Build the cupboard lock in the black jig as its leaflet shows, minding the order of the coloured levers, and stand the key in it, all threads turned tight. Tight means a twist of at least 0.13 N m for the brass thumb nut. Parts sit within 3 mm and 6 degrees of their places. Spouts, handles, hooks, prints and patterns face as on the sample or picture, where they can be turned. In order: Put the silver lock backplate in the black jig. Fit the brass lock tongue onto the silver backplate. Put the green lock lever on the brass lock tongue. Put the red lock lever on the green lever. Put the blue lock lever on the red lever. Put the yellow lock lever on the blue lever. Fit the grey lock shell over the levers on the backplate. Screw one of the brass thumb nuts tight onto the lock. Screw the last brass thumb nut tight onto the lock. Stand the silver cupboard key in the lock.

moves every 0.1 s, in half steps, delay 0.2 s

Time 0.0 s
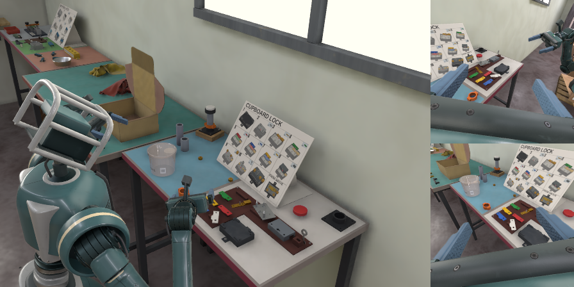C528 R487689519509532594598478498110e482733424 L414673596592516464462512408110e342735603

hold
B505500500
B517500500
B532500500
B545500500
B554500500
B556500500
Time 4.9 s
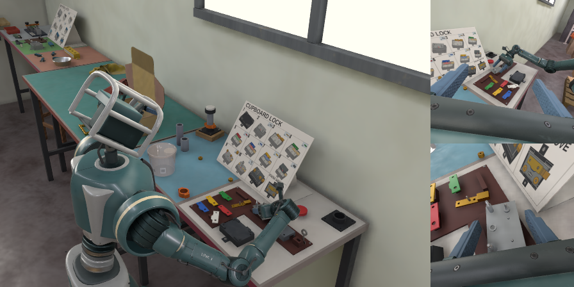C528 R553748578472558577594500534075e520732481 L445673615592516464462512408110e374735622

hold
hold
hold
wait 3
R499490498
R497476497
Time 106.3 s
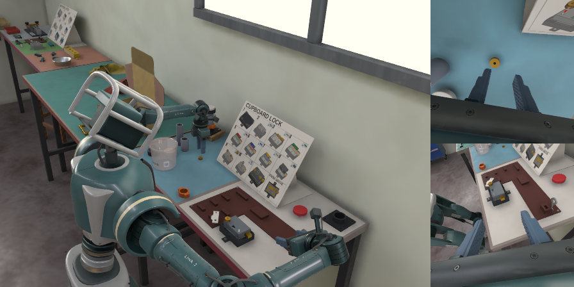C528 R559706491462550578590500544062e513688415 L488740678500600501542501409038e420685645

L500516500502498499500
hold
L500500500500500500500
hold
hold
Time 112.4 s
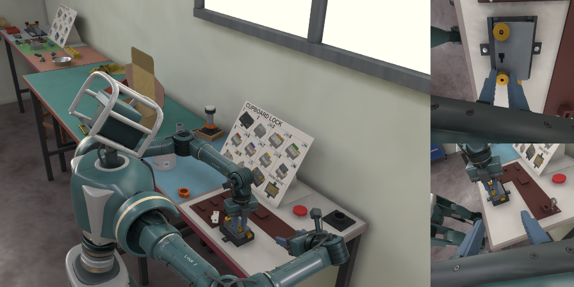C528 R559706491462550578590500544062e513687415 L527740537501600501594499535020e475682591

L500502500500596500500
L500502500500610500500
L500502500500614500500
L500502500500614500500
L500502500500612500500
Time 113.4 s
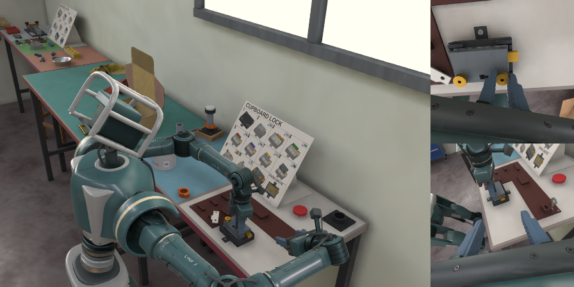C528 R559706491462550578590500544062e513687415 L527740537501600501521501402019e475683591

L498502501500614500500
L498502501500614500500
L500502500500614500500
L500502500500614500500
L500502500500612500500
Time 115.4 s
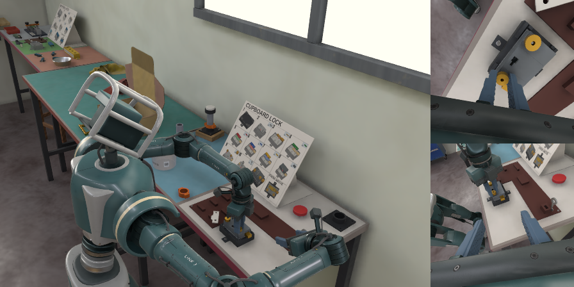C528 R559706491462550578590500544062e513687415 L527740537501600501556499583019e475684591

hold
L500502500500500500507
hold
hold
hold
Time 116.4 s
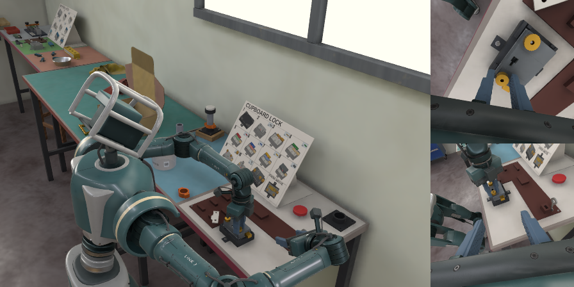C528 R559706491462550578590500544062e513687415 L527740537501600501552499586026e475684591

L500500500500390500500
L500500500500386500500
L500500500500388500500
L500498500500388500500
L500498500500386500500
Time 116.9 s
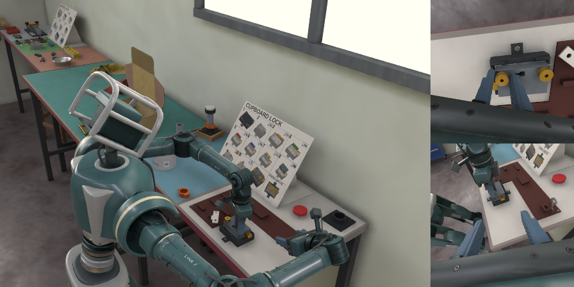C528 R559706491462550578590500544062e513687415 L527740537501600501463499593026e475683591

L500500500500386500500
L500500500500388500500
L500500500500386500500
L500500500500384500500
L500500500500386500500e502508499
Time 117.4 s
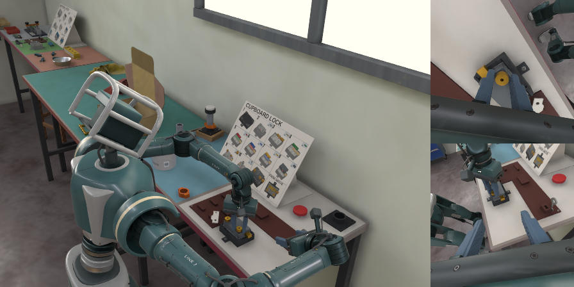C528 R559706491462550578590500544062e513687415 L527740537501600501401501516026e475683591

L500500500500386500500
L500500500500386500500
L500500500500386500500
L500500500500386500500
L500500500502386499500
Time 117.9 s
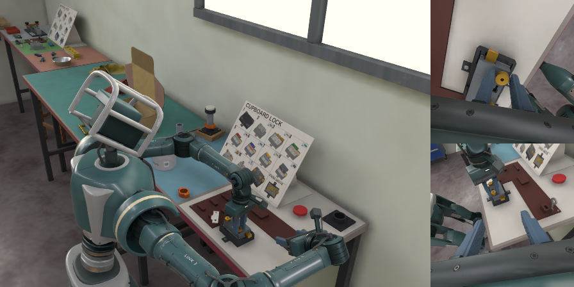C528 R559706491462550578590500544062e513687415 L527740537501600501437501422026e475684591

L500500500502386499500
L500500500500386500500
L500500500500388500500
L501500502500386500500
L500500500500386500500
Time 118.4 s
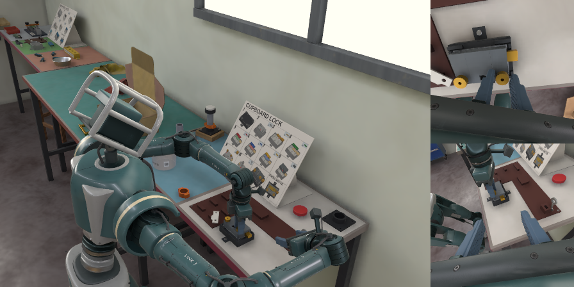C528 R559706491462550578590500544062e513687415 L527740537501600501536501407026e475683591

L500500500500386500500
L500500500500386500500
L500500500500386500500
L500498500500392500500
L500498500501416502500
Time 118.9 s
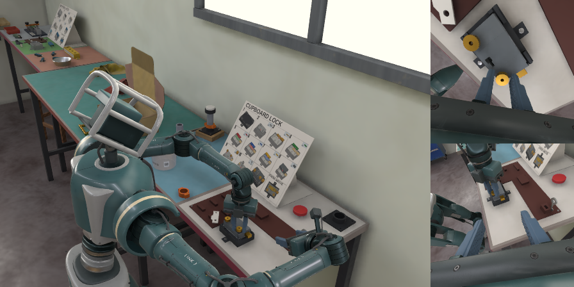C528 R559706491462550578590500544062e513687415 L527740537501600501599499485026e475683591

L500500500501444502491
L500500500500470500500
hold
L500500500
L500500500500504500500
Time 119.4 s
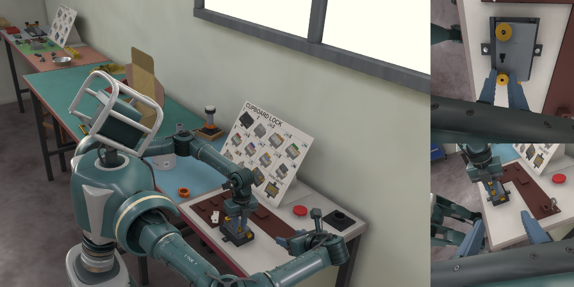C528 R559706491462550578590500544062e513687415 L527740537500600501592499540019e475682591

L500500500500520500500
L500500500500540500500
L500500500500572500500
L500500500500596500500
L500500500500608500500
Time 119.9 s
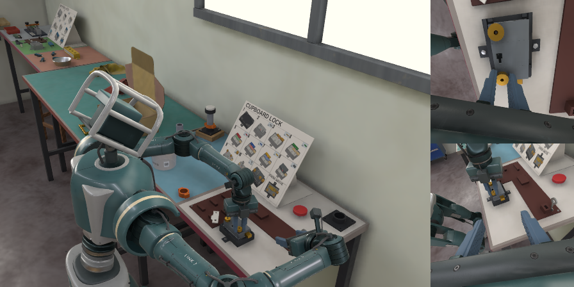C528 R559706491462550578590500544062e513687415 L527740537500600501598499520019e475682591

L500500500500612500500
L500500500500614500500
L500500500500614500500
L500500500500614500500
L500500500500612500500
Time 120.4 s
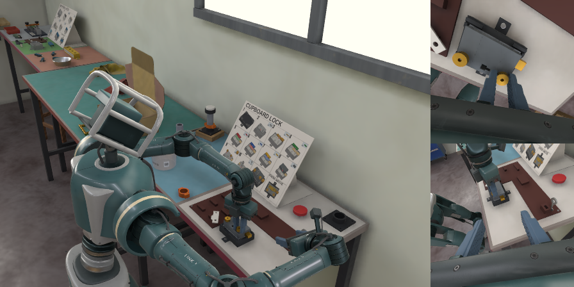C528 R559706491462550578590500544062e513687415 L527740537501600501569500427019e475682591

L500500500498612501500
L498500501498614501500
L498500501500614500500
L498500501500614500500
L500500500500614500500
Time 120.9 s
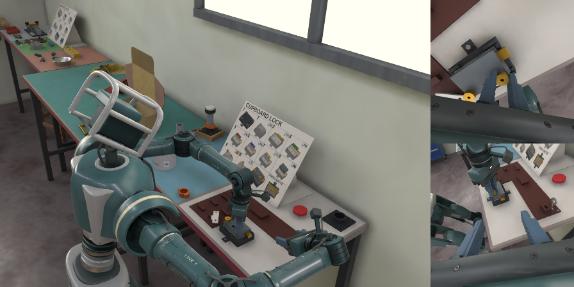C528 R559707491462550578590500544062e513687415 L527740537501600501472501404019e475683591

L500500500500612500500
L501500502500612500500
L501500502500614500500
L498500501500616500500
L498500501500614500500
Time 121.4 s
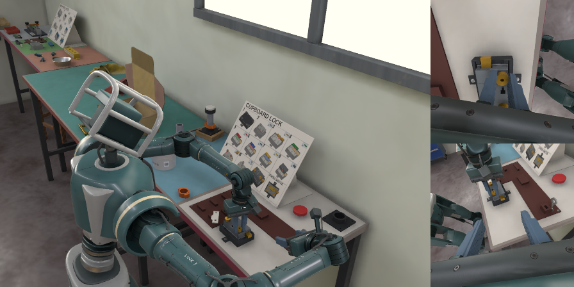C528 R559706491462550578590500544062e513687415 L527740537501600501403501476019e475683591

L500500500500612500500
L501502502500612500500
L500502500500614500500
L500502500500614500500
L500502500500614500500
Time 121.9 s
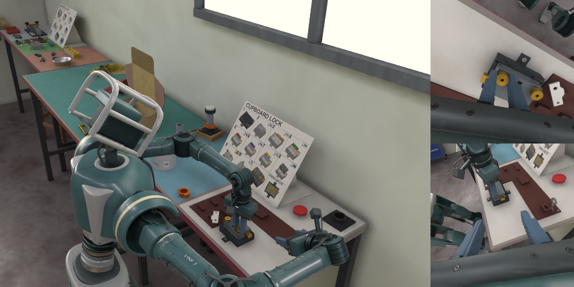C528 R559706491462550578590500544062e513687415 L527740537501600501431500572019e475683591

L500502500500614500500
L500502500500614500500
L500502500500608500500
L500502500500586500500
L500502500500558500500
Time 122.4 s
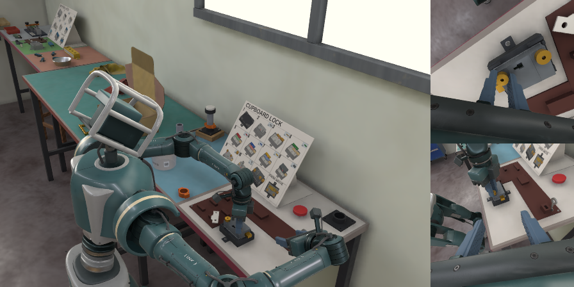C528 R559706491462550578590500544062e513687415 L527740537501600501527499596019e475683591

L500502500500530500500
hold
hold
L500502500500498500508
hold
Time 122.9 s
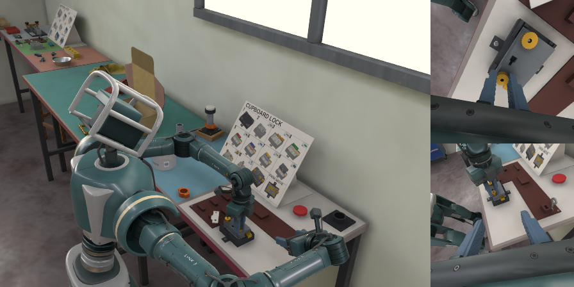C528 R559706491462550578590500544062e513687415 L527740537501600501560499580019e475683591

hold
hold
L500498500500498500500
L500498500500482500500
L500498500500460500500
L500500500500428500500
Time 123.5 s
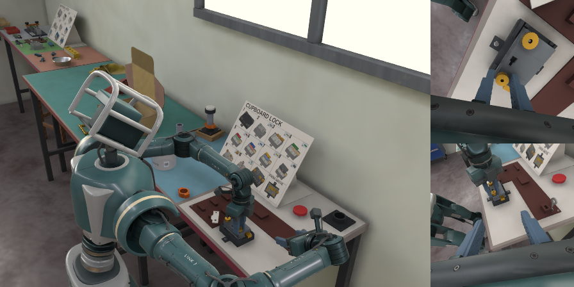C528 R559706491462550578590500544062e513687415 L527740537501600501559499581027e475684591

L500500500500402500500
L502500499500390500500
L502500499500388500500
L500500500500386500500
L500500500500388500500
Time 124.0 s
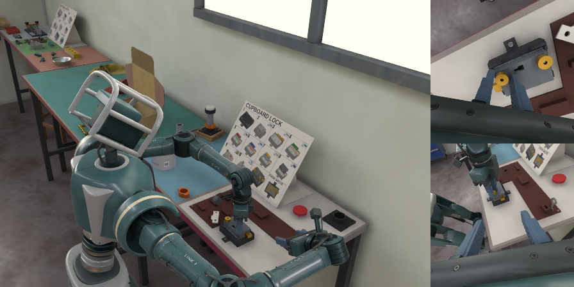C528 R559706491462550578590500544062e513687415 L527740537501600501494499600027e475683591

L500500500500388500500
L500500500500386500500
L500500500500386500500e499508503
L500500500500386500500
L500500500500388500500
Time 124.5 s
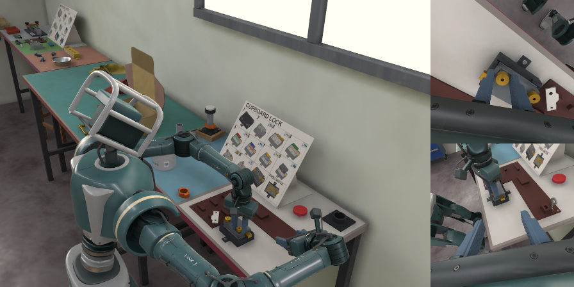C528 R559706491462550578590500544062e513687415 L527740537501600501411500545027e475683591

L500500500500388500500
L500500500500386500500
L500500500500384500500
L500500500500386500500
L500500500500388500500
